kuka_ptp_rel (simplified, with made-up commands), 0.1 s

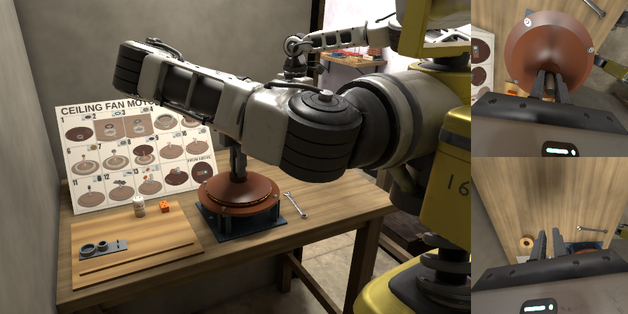R joints 106 16 -121 57 -62 78 117, 580 -150 198, 1 0 -100, -99 -10 -1, 14. L joints 102 31 -113 99 -82 72 -22, 443 116 134, -1 0 -100, -100 -4 1, 20. Torso joints 430. Base. Camera -254 493 542, 80 -42 -42, -47 -88 -1

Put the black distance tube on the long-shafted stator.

L: GRIP(34.6)
